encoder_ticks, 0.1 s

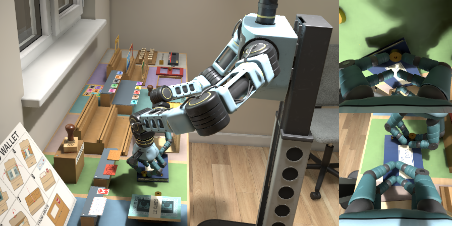R joints 26 8 -55 87 60 -64 38, 372 139 44, -11 70 -71, 99 15 0, 0, tips 18 -6 130, 19 7 130, -19 8 130, -19 -5 130. L joints 64 61 -96 105 79 -62 -155, 396 240 14, -6 -16 -99, 94 -33 -1, 19, tips 19 17 108, 19 -18 108, -19 -11 106, -19 10 106. Torso joints 711. Base. Camera 208 1393 795, 10 -90 -42, -99 -13 6
2338,2145,1423,3036,2726,1316,2481,0,18,-6,130,19,7,130,-19,8,130,-19,-5,130,2772,2743,954,3239,2943,1348,289,19,19,17,108,19,-18,108,-19,-11,106,-19,10,106,711,0,0,2048

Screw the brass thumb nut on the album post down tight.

2338,2144,1423,3033,2726,1317,2479,0,18,-5,129,19,3,129,-19,6,129,-19,-2,129,2762,2754,966,3252,2921,1366,449,32,19,25,109,19,-25,109,-19,-20,108,-19,20,108,710,0,0,2048
